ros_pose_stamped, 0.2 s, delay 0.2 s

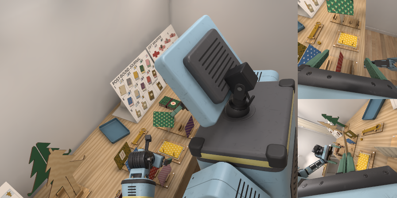R 397 -260 168, 39 87 -31, 42 -47 -78, 1. L 366 -14 130, 0 -70 -71, -100 0 1, 110. Base. Camera 21 598 1056, 40 -66 -64, -89 -46 -7
right_pose: {position: {x: 0.3973, y: -0.2598, z: 0.1682}, orientation: {x: -0.807, y: -0.075, z: -0.289, w: 0.509}}
right_gripper: {position: 0.0010}
left_pose: {position: {x: 0.3664, y: -0.0144, z: 0.1301}, orientation: {x: 0.656, y: -0.653, z: 0.265, w: 0.270}}
left_gripper: {position: 0.1100}
base: {forward: 0.0000, left: 0.0000, turn_left: 0.000}

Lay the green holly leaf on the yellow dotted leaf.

right_pose: {position: {x: 0.3403, y: -0.2184, z: 0.1345}, orientation: {x: -0.771, y: 0.155, z: -0.286, w: 0.547}}
right_gripper: {position: 0.0000}
left_pose: {position: {x: 0.3665, y: -0.0145, z: 0.1303}, orientation: {x: 0.656, y: -0.653, z: 0.265, w: 0.269}}
base: {forward: 0.0001, left: -0.0001, turn_left: 0.000}
